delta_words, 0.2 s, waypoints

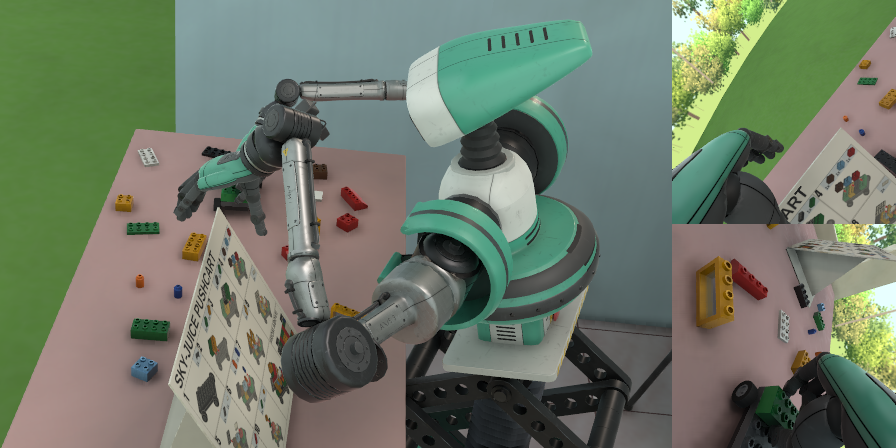R -97 1205 1844, -47 88 1, -4 -1 -100, 13, tips 12 28 123, 16 67 125, 6 45 63, -10 43 56, -22 42 51. L -91 929 1350, 0 100 0, 93 0 -38, 96, tips 15 12 123, 21 -106 124, 4 -106 125, -12 -107 122, -28 -104 102. Base. Camera 1251, 5 57 82, 100 -8 0

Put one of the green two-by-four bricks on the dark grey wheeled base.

R down 2 tipaway 0 open 1t500498500i500501500m500500500r500500500l500500500 L right 0 B501500500
